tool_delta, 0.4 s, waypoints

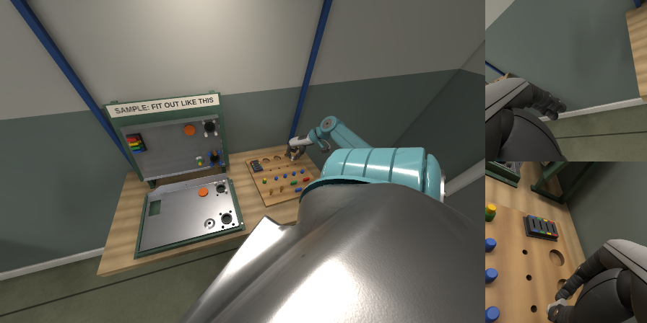R 245 548 559, 0 100 0, -89 0 46, 0, tips 15 38 124, 17 59 125, 7 44 70. L -447 379 -98, 0 100 0, 76 0 -65, 96, tips 15 12 123, 21 -106 124, 4 -106 125. Base. Head -50 46. Camera 634, 0 72 69, 100 0 0

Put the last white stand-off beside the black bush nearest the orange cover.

R579559499499500488501t502514495i502487495m500500496 L500500500 B500500500
